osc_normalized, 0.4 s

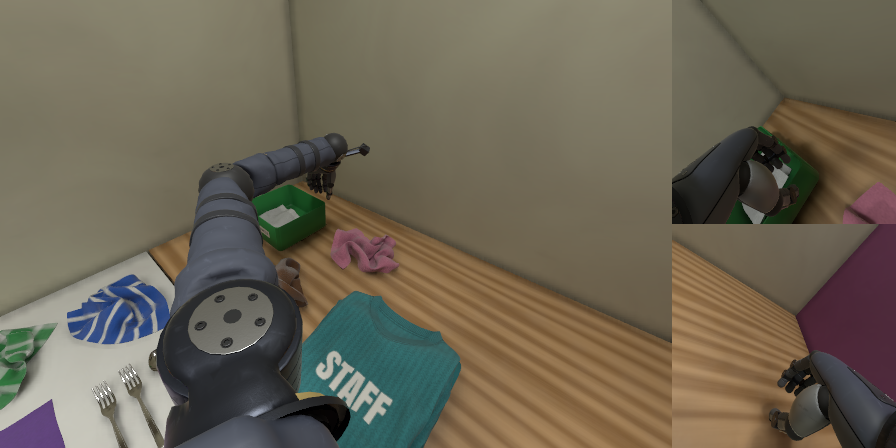R 410 -319 118, 17 -2 -98, 98 -5 17, 30, tips 15 24 124, 21 69 125, 4 70 125, -12 70 122, -27 72 109. L 415 792 161, 0 4 -100, -8 -100 -4, 30, tips 15 -24 124, 21 -69 125, 4 -70 125, -12 -70 122, -28 -72 109. Base. Head 63 35. Camera 89 78 589, 37 73 -58, 89 -45 0

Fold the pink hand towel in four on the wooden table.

[0.000, 0.000, 0.000, 0.000, 0.000, 0.000, 0.37, 0.000, 0.000, 0.000, 0.000, 0.000, 0.000, 0.000, 0.000, 0.000, 0.000, 0.000, 0.000, 0.000, 0.000, 0.000, 0.286, -0.205, -0.194, -0.074, 0.013, -0.107, 0.37, 0.000, 0.000, 0.000, 0.000, 0.000, 0.000, 0.000, 0.000, 0.000, 0.000, 0.000, 0.000, 0.000, 0.000, 0.000, 0.000, 0.000, 0.000, 0.000, 0.000]
